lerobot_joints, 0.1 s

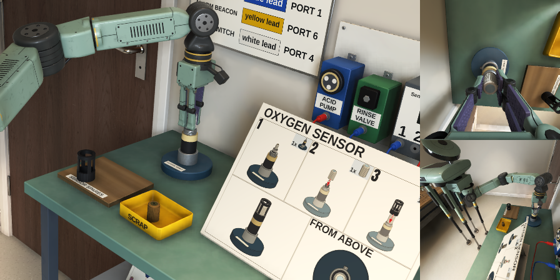R joints -37 104 82 72 79 101 47, 826 0 137, 0 0 -100, -99 -11 0, 24. Torso joints 619. Base. Camera -187 -857 688, 72 56 -41, 65 -75 11
{"j1.pos": -37.4, "j2.pos": 103.6, "j3.pos": 82.4, "j4.pos": 72.4, "j5.pos": 79.1, "j6.pos": 101.1, "j7.pos": 46.9, "grip.pos": 20, "t1.pos": 619.3, "forward.pos": 0.0, "left.pos": 0.0, "turn_left.pos": 0.0}

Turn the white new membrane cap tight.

{"j1.pos": -37.3, "j2.pos": 102.7, "j3.pos": 81.2, "j4.pos": 72.4, "j5.pos": 80.2, "j6.pos": 102.0, "j7.pos": 73.2, "grip.pos": 0, "t1.pos": 619.3, "forward.pos": 0.0, "left.pos": 0.0, "turn_left.pos": 0.0}
